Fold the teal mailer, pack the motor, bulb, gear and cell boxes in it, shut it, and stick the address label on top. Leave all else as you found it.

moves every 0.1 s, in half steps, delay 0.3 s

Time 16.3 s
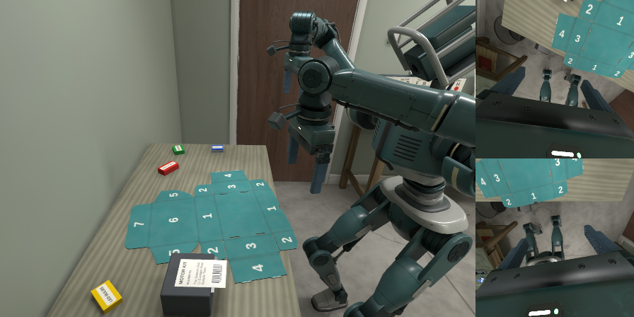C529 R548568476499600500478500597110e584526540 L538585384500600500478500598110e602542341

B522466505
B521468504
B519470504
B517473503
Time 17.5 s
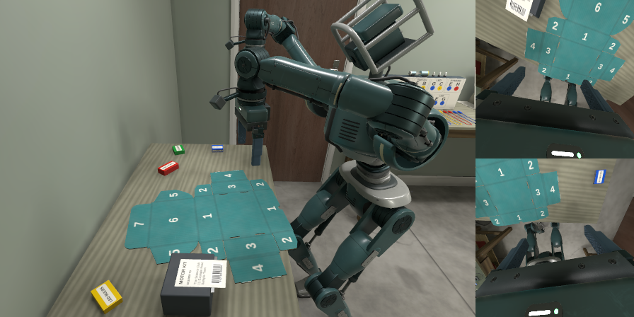C529 R518568502499600500475500597110e551526568 L511585410500600500476500597110e574542370

hold
hold
hold
L501500502
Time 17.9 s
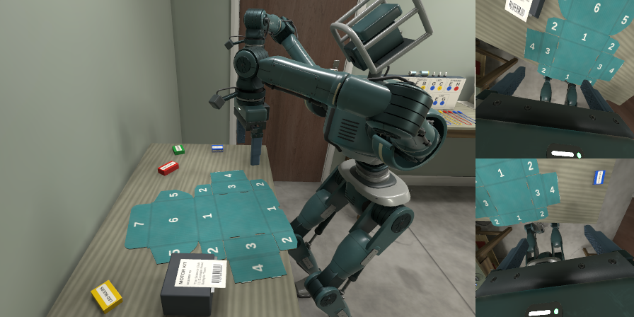C529 R518568502499600500475500597110e550526568 L511585410500600500476500597110e574542370

L498502508503498501500
L497504517508496502500
L494506526515494504500
L493506536522492504500e501506494
L494506548527490504500e501508494
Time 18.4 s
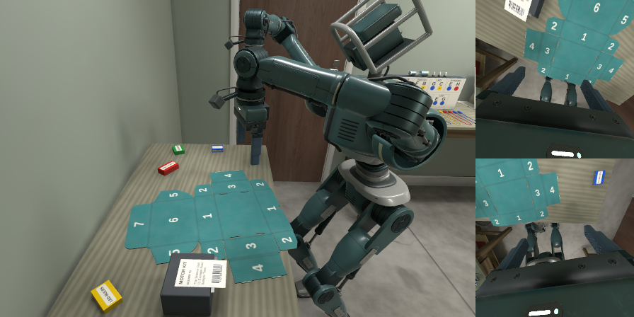C529 R518568502499600500475500597110e550526568 L511585410500600500475500597110e573542370

L492504556531488503500e500512493
L492502566537484504500e499516488
L490496574543480502500e501516487
L491488579548476499500e501518487
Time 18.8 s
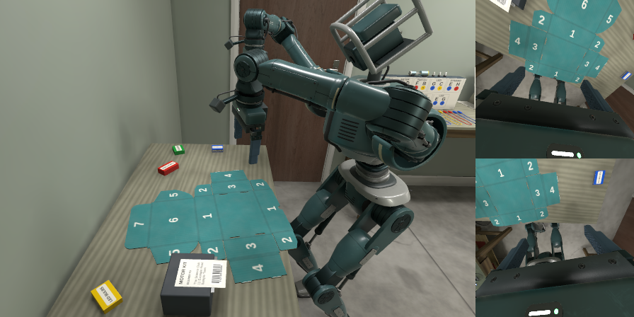C529 R518568502499600500475500597110e550526568 L509586418497599515470485594110e573543369

L492476583554472494500e501522487
L490466584559468491500e501524484
L488454581564466488500e503524483
L486442575568462483500e503526483
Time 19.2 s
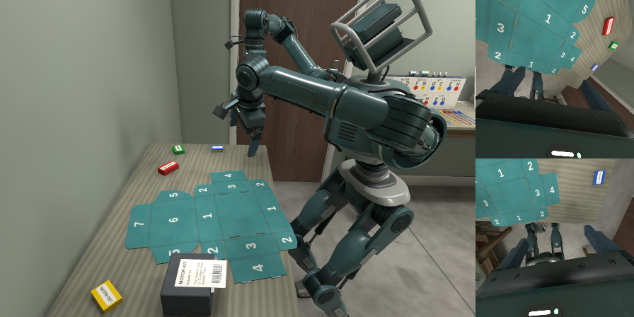C529 R518568502499600500475500597110e550526568 L507586433492590542458459581110e573547367

L483432567571460476500e503528483
L477424555573458469500e505530482
L470418538576456462500e506528484
L466416518580454457500
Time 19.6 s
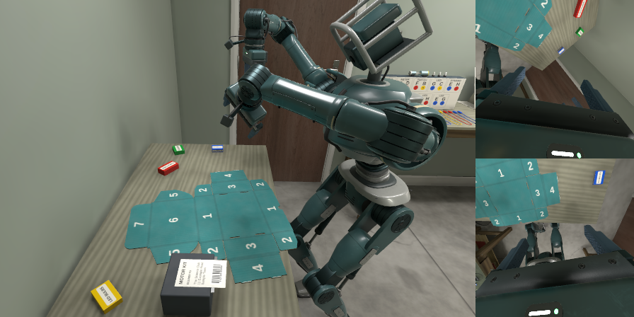C529 R518568502499600500475500597110e550526568 L505578448486569571440437549110e574551364

L458418499581454452500
L452426479582454446500
L446440460584454442500
L444460444584456438500
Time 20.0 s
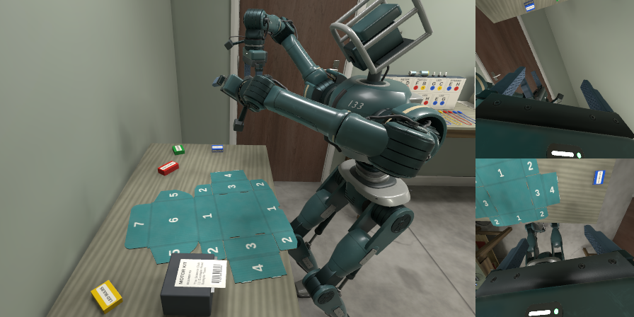C529 R518568502499600500475500597110e550526568 L499560459468524592416448484110e575557361

L445486431582456436500
L448512424580456433500
L453542421575456429500e510540486
L463570421570458428500e508540490
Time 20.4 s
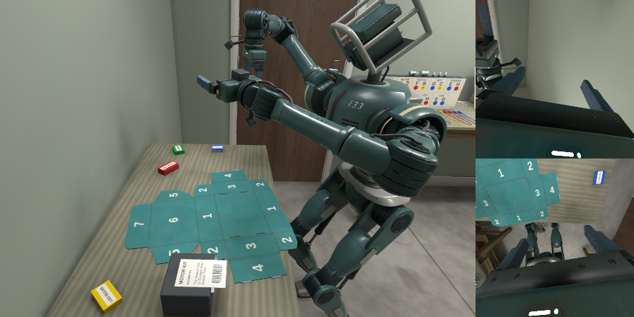C529 R518568502499600500475500597110e550526568 L489547451441490580419509442110e576564357

L477598424563458425500e511542488
Re500494500 L495616429559458423500e510536490
L515630437551458422500e514530493
L533638446543458422500e513530491
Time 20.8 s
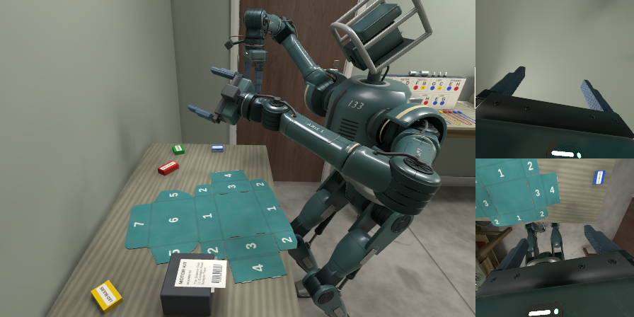C529 R518568502499600500475500597110e550526568 L479555435414492551460574445110e579572355

L553638454536460422500e515530490
L573632462529464425500e514528493
L588626469522466427500e516526491
L598614474517470430500e514522495
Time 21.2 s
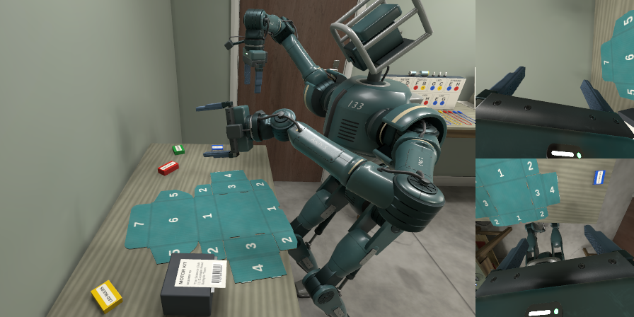C529 R518568502499600500475500597110e550527568 L480577423407523528515595472110e581579352

L606602478513472433500e514522495
L611586482508476437500e512518497
L610570483502480443500e514516495
L607556483500484447500e514514495
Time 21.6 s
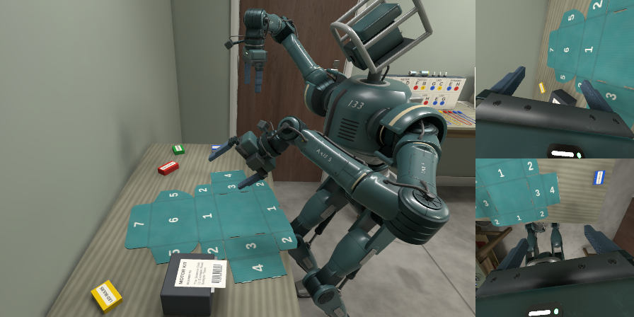C529 R518568502499600500475500597110e550526568 L499607415429569514570571504110e585585351

L601542484498486451500e509516499
L592532486495490457500e509514499
L581524488494492463500e509508496
L569516487494494470500e506508501
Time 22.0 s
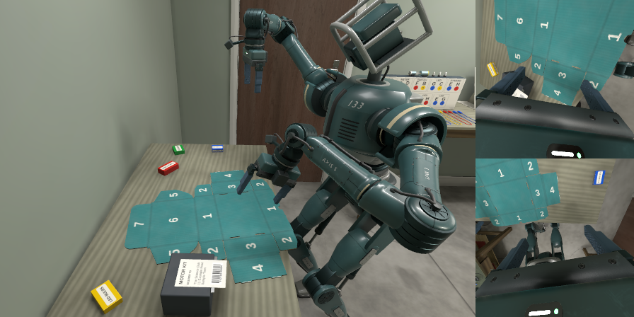C529 R518568502499600500475500597110e550526568 L522623411462592508592536519110e589589349

L555510489495496475500e504508499
L543506492495498479500e503506498
L533504495497498485500e503502498
L519502496499498491500e501504502
